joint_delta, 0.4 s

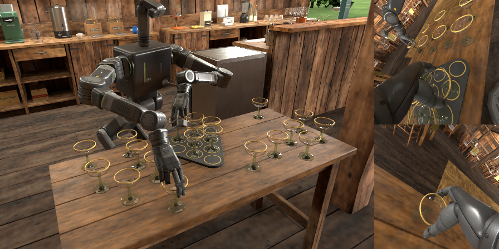R joints 99 53 -105 65 -109 49 -135, 656 -463 843, 0 0 -100, 92 -38 0, 96, tips 15 -12 123, 23 106 124, 6 106 125, -10 41 66, -22 39 60. L joints 75 17 -79 121 52 -73 34, 349 -96 852, 3 -1 -100, -42 91 -2, 78, tips 15 -2 125, 24 -95 125, 6 -95 125, -10 -43 56, -22 -42 51. Torso joints 219. Base. Camera 1185 -998 1423, -59 68 -43, 76 64 -2

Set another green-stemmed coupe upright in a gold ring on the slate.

R500500500500500500500487t500512502i500493502m500487500r500499500l501500500 L498502499500498502500504t500503500i500498500m500497500r500500500l500500500 B500500500
